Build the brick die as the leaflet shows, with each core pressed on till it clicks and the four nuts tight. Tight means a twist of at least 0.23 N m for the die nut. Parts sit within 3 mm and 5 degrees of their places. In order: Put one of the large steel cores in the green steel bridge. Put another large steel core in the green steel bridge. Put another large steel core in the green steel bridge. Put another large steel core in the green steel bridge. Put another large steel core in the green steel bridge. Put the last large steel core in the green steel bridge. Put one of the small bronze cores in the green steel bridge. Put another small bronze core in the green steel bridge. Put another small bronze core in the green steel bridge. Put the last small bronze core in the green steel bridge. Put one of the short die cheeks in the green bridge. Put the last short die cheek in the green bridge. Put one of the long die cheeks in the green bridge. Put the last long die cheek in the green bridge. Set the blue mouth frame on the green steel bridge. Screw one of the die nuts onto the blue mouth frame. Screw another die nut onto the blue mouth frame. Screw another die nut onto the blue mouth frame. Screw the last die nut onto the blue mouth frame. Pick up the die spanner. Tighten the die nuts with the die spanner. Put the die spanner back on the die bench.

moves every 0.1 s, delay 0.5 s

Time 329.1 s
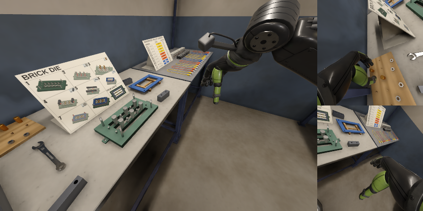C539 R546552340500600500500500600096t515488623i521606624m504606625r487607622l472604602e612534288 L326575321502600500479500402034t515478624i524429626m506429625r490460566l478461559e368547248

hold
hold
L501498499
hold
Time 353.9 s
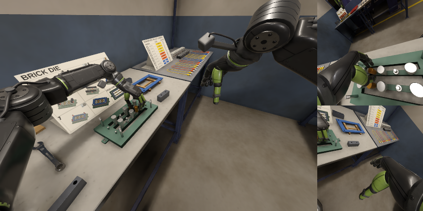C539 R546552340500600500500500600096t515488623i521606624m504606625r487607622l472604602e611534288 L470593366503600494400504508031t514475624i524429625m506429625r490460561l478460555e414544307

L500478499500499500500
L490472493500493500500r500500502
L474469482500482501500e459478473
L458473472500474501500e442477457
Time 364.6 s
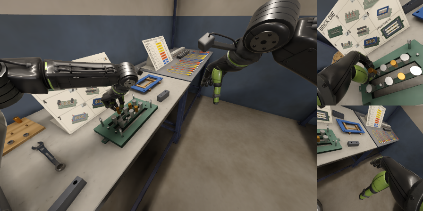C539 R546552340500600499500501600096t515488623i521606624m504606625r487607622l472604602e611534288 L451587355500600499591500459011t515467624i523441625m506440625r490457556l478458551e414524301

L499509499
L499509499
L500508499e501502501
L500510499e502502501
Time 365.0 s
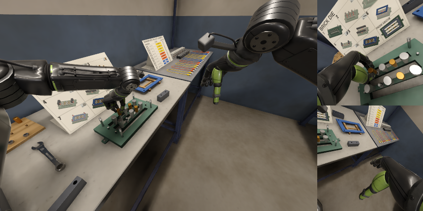C539 R546552340500600499500501600096t515488623i521606624m504606625r487607622l472604602e611534288 L451591355497600500591503458011t515467624i523441625m506440625r490457556l478458551e415526302

L499510499
L499509499
L499505499
L499501499
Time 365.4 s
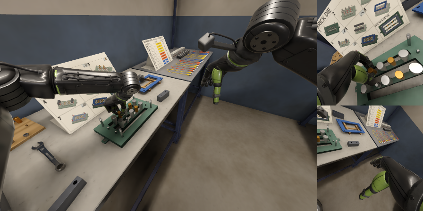C539 R546552340500600500500500600096t515488623i521606624m504606625r487607622l472604602e611534288 L451594356497600501591503459011t514467624i523441625m506440625r490457556l478458551e415527303

L499499499
L499497499
hold
hold
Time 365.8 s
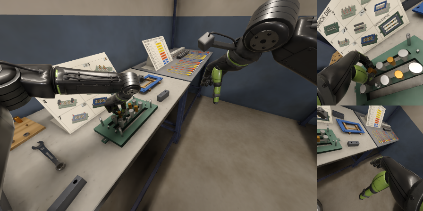C538 R546552340500600500500500600096t515488623i521606624m504606625r487607622l472604602e611534288 L451594356497600501591503459011t514466624i523441625m505440624r490457556l478458551e415527303

Lt502486496i499507498m500507497
Lt500495499i500503499m500502499
L500497499t500501500i500499500m500499500
Lt500503500i500497500m500497500
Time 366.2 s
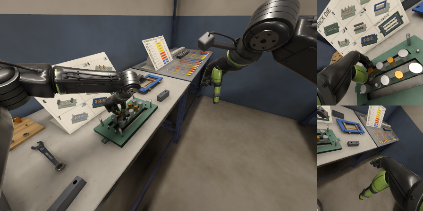C539 R546552340500600499500501600096t515488623i521606624m504606625r487607622l472604602e611534288 L451594356497600500591502459011t514467624i523441625m506440625r490457556l478458551e415527302

Lt500505500i500495500m500495500
Lt500507500i500491500m500492500r500502504l500502504
Li500493500m500494500r500501504l500501503
Lt501503500m501497500r500502507l501502506
Ll500500503
Lr500500504l500500503
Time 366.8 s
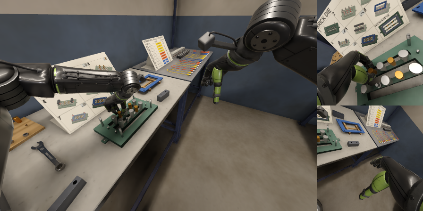C539 R546552340500600500500500600096t515488623i521606624m504606625r487607622l472604602e611534288 L451593356497600500591502459018t514470624i524438625m506437625r490457556l478458551e415526302

Lr500500502l500500502
Lr500500502
L499498499
L499495499r500500501l501500501
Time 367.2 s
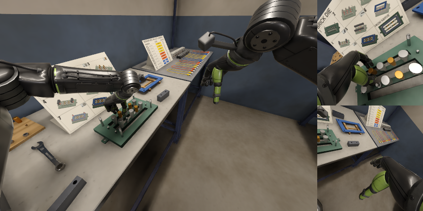C539 R546552340500600500500500600096t515488623i521606624m504606625r487607622l472604602e611534288 L451593356497600500591502459029t515476624i524431625m506431625r490460563l478460557e415526302

L499491499r500500501
L500482499501501500500l500501501
L500472499
L499457498500503500500e499480490
L496444497500505500500e496474485
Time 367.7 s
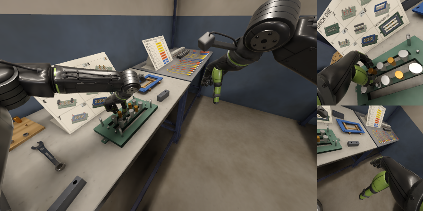C539 R546552340500600499500501600096t515488623i521606624m504606625r487607622l472604602e611534288 L451592356497600500591502458030t515476624i524431625m507431625r490460565l478460559e415526302

L486440492500507501500e489469475
L472447485500507501500e479472468
L457465478500507500500e462487464
L445483473500507500500e450503461
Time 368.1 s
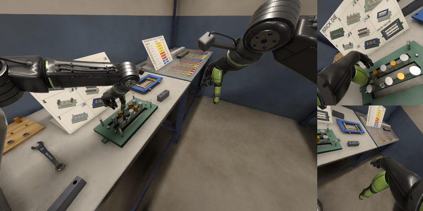C539 R546552340500600499500501600096t515488623i521606624m504606625r487607622l472604602e611534288 L451580355497600501590503456030t515476624i524431625m507431625r490460566l478461560e414521299

L439494470500507501500e447514458
L440498470500507501500e450521456
L441499470499507501500e454528454
L441500470499507501500e458535453
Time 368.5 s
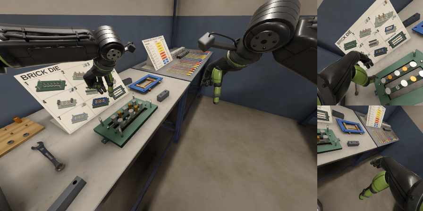C539 R546552340500600500500500600096t515488623i521606624m504606625r487607622l472604602e611534288 L440559350497600501585504447030t515476624i524431625m507431625r490460566l478461560e404510286

L440500472500507501500e464542455
L439499477500506501500
L436500488499507501500
L436499499499507501500
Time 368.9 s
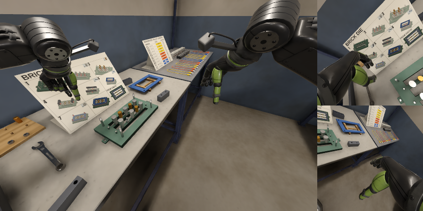C539 R546552340500600499500501600096t515488623i521606624m504606625r487607622l472604602e611534288 L414557337496600502578504438030t515476624i524431625m507431625r490460566l478461560e382519266

L436499511500507501500
L438499520500507501500
L440499524500507501500
L440499526501507502500e503491510
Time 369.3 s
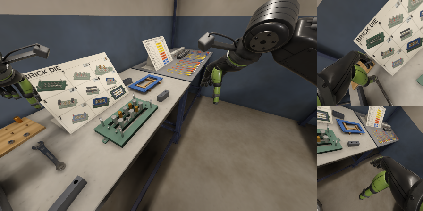C538 R546552340500600500500500600096t515488623i521606624m504606625r487607622l472604602e611534288 L387558328496600502571504430030t515476624i524431625m507431625r490460566l478461560e370538249

L440498526501507502500e506484516
L442499525501507502500e509482524
L448506523501506502500e511486527
L455513521502506501500
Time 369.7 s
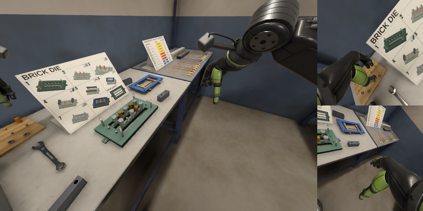C539 R546552340500600500500500600096t515488623i521606624m504606625r487607622l472604602e611534288 L359558335497600501563503422030t515476624i524431625m507431625r490460566l478461560e369543247

L465526517502506501500
L477545512501506502500
L488554507501506502500
L496552503501506501500
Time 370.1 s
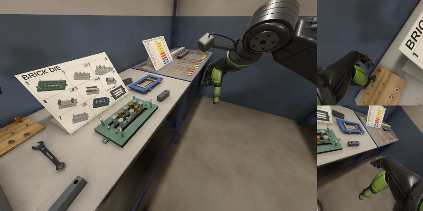C539 R546552340500600500500500600096t515488623i521606624m504606625r487607622l472604602e612534288 L334560346496600502555504416030t515476624i524431625m507431625r490460566l478461560e372536256

L502542501
L503530500501502500500
L503515500
L502506500
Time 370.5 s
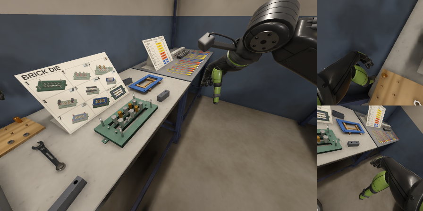C539 R546552340500600499500501600096t515488623i521606624m504606625r487607622l472604602e612534288 L322578351495600503546505412030t515476624i524431625m507431625r490460566l478461560e374541264

hold
hold
L501498499
hold
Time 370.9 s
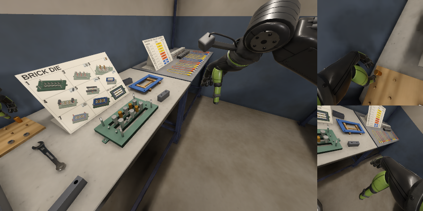C539 R546552340500600500500500600096t515488623i521606624m504606625r487607622l472604602e612534288 L322592351495600504543505410030t515476624i524431625m507431625r490460566l478461560e372547262

hold
L503498499
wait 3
L501503499
L501508499500499501500e500499499
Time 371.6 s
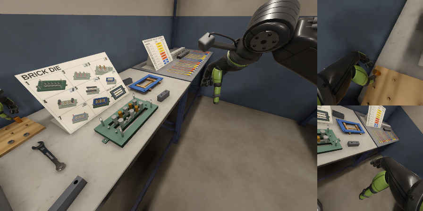C539 R546552340500600499500501600096t515488623i521606624m504606625r487607622l472604602e612534288 L322593352495600504543506410030t515476624i524431625m507431625r490460566l478461560e372547262

L501510499
L502509499
L501507499
L501503499
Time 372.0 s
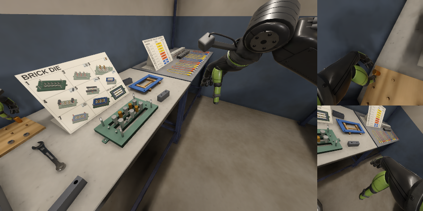C539 R546552340500600500500500600096t515488623i521606624m504606625r487607622l472604602e612534288 L322594352495600504543506410030t515476624i524431625m507431625r490460566l478461560e372547262

L501500499
L501499499
hold
hold
